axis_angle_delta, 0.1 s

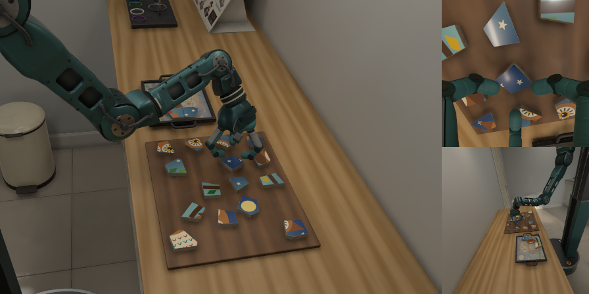R 517 194 46, 0 1 -100, -81 59 0, 48, tips 0 -32 136, 28 16 137, -28 16 137. Base. Camera 346 -717 809, 12 77 -63, 99 -9 7

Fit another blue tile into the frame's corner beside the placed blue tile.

position: 0.3 -0.6 -0.9; rotation: -0.34 -0.14 -0.93 1.3; gripper: 4.8; thumb: 0.0 0.1 0.0; index: 0.0 0.0 0.0; middle: 0.0 0.0 0.0
